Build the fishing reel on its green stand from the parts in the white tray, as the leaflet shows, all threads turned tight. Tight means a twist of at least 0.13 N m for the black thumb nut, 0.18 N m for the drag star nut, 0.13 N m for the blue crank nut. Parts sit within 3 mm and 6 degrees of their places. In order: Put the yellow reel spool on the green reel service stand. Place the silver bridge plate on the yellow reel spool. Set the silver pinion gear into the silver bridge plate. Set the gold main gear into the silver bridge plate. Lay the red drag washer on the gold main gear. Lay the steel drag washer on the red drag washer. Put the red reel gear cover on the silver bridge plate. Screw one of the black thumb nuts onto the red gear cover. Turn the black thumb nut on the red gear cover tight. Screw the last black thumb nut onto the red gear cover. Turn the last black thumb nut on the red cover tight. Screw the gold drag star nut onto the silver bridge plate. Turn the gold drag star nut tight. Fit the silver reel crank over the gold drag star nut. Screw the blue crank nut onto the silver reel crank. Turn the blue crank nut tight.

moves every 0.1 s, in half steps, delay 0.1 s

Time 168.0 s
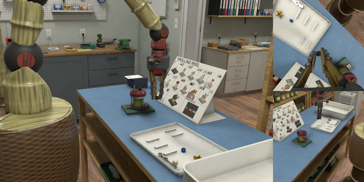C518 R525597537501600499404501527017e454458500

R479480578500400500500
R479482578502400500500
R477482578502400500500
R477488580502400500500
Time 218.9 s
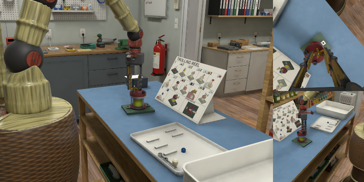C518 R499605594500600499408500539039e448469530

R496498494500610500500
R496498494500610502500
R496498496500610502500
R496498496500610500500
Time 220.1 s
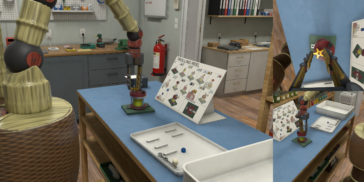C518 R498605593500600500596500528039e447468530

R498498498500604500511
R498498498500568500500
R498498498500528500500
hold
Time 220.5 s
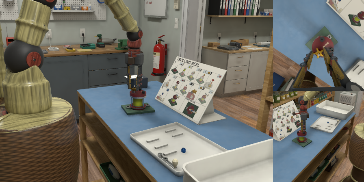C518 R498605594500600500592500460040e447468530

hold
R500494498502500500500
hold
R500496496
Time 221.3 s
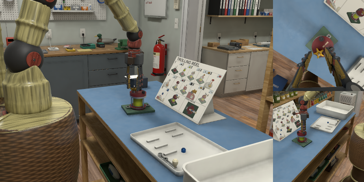C518 R498605594500600500592500460050e447468530

R498496496500390500500
R500496496500390500500
R500496496500390500500
R500496496500390500500
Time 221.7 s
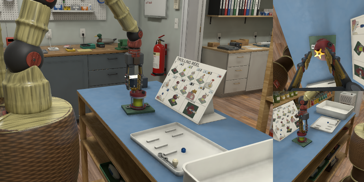C518 R498605594500600500592501540050e447468530

R500496496500388500500
R500496496500388500500
R500498496500390500500
R500498496500390500500
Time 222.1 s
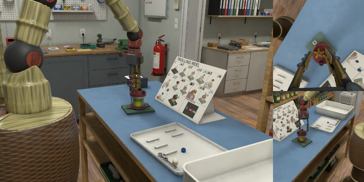C518 R498605593500600499532501595050e447468530

R502496496502390500500
R502496498502390500500
R500496498500390500500
R500496498500390500500
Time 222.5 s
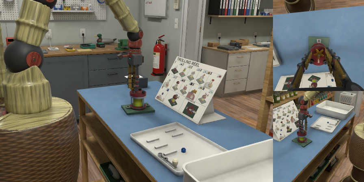C518 R498605593500600500452500588050e448468530

R500496498500390500500
R500496498500390498500
R500496498500388498500
R498496498500388500500
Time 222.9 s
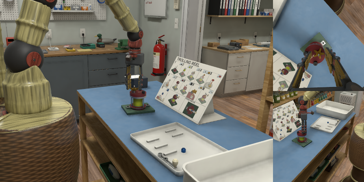C518 R499605594500600500403500523050e448469530

R498498498500390500500
R500498500500390500500
R498496498500390500500
R498496498500390500500
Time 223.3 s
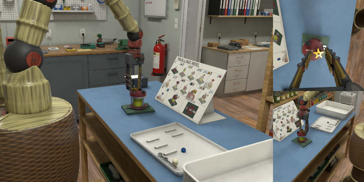C518 R499605594500600499418500443050e448469530

R498496498500390500500
R498496498500396500482
R498496498502432500500
R500498496502472500500
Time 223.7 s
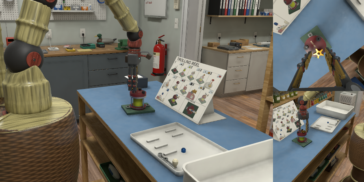C518 R498605594500600499481499402050e448469530

R500496496
R500496498500498500500
R498496496
hold
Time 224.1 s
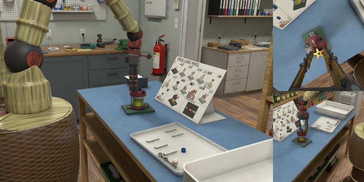C518 R498605594500600500487500401040e448469530

hold
hold
R500496496500548500500
R500496496500594500500
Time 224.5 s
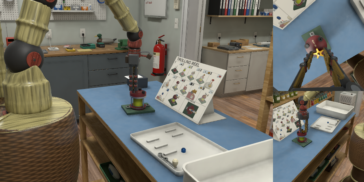C518 R498605594500600500483500401039e448469530

R500496496500610500500
R500496496500610500500
R500496496500610500500
R500496494500610500500
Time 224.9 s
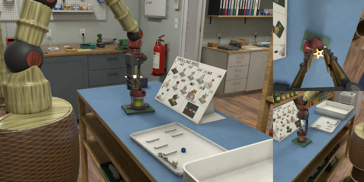C518 R499606594500600500416500445039e448469530

R500496494500612500500
R498496494500612500500
R498496494500610500500
R498496494500610500500
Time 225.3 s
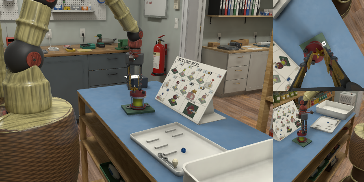C518 R499606594500600499403500525039e448469530

R498496494500610500500
R496496494500610500500
R496496496500612500500
R496496496502612500500
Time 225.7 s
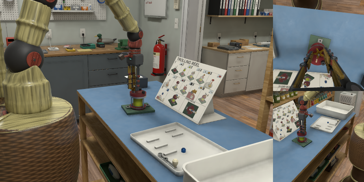C518 R499606594500600499453501588039e448469530

R496496496502610500500
R496496496500610502500
R496496496500612502500
R496496498502612500500
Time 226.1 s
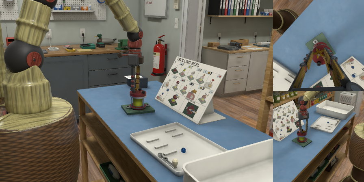C518 R498606593500600499534501594039e448469530

R496496498500610500500
R496496498500610500500
R496496498502610500500
R498496498502610500500
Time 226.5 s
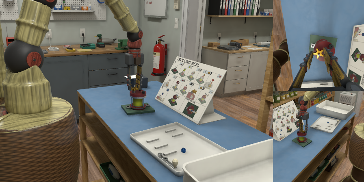C518 R498606594500600500593500538039e447468530

R498496498500612500500
R498496500500604500511
R498496498500568500500
R498496498500528500500
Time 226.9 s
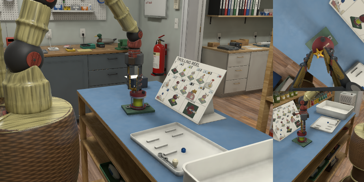C518 R498606594500600500593500462039e447468530

R498496498500508500500
hold
hold
hold
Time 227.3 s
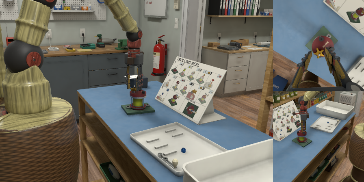C518 R498606594500600500590500456051e447469530

hold
hold
R500496496500454500500
R500496496500408500500
R500496496500390500500
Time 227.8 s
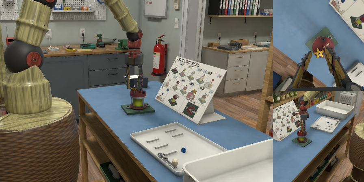C518 R498606594500600500598500478050e447469530

R498496496500388500500
R498496496500388500500
R500496496500390500500
R500496496500390500500
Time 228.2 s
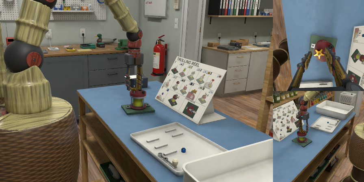C518 R498606594500600500582500558050e447468530

R500496496500390500500
R500496496500390500500
R502496496500390500500
R502496498500390500500
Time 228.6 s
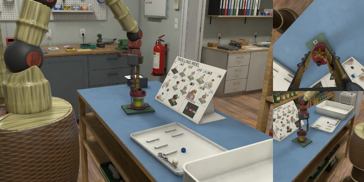C518 R498606593500600500513500599050e447468530

R500498498500390500500
R500498498500390500500
R500496498500390500500
R500496498500388500500
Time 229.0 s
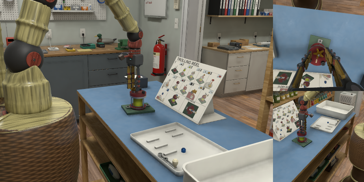C518 R499606593500600500435500576050e448469530

R500496498500388500500
R500496498500390500500
R500496498500390500500
R498498498500390500500
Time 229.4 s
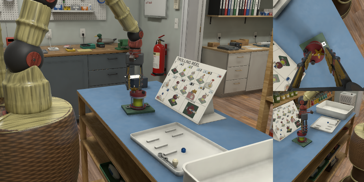C518 R499606594500600499400500503050e448469530

R498498498500390500500
R498496498500390498500
R498496498502390498500
R498496498500390500500
